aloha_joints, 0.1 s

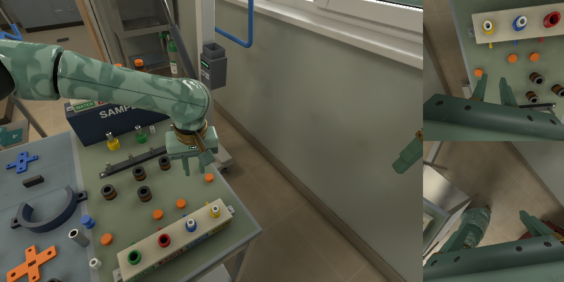R joints 98 74 -75 115 144 -131 90, 405 -369 1079, 0 0 -100, -1 -100 0, 110. L joints 108 21 -114 98 122 -81 113, 467 78 943, -1 0 -100, -28 96 0, 27. Torso joints 328. Base. Head 5 45. Camera 151 7 1366, 70 6 -71, 9 -100 0
[1.889, 0.367, -1.994, 1.713, 2.121, -1.421, 1.971, 0.25, 1.712, 1.294, -1.317, 2.012, 2.519, -2.280, 1.567, 1.00, 0.328, 0.000, 0.000, 0.000, 0.086, 0.785]

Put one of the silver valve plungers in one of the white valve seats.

[1.866, 0.401, -1.992, 1.576, 2.147, -1.444, 1.892, 0.25, 1.712, 1.294, -1.317, 2.011, 2.519, -2.281, 1.567, 1.00, 0.328, 0.000, 0.000, 0.000, 0.086, 0.785]
